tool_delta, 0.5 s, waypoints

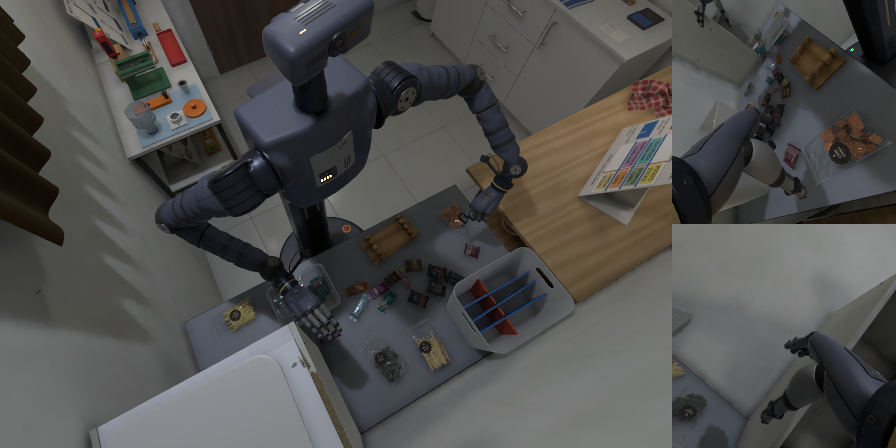R -55 992 141, 51 62 -60, 47 -78 -40, 96, tips 15 -12 123, 21 106 124, 4 106 125, -13 107 122, -28 104 102. L 471 1148 540, 11 98 -17, 83 0 56, 70, tips 15 11 123, 15 -104 124, 6 -44 74, -10 -40 66, -21 -39 60. Base. Camera 1274, -3 91 41, 100 3 0

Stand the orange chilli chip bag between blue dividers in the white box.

R500500500t500500500i500500500r500500500 L527502608500499498499t500500500i500501500m500500500r500500500l500500500 B500500500
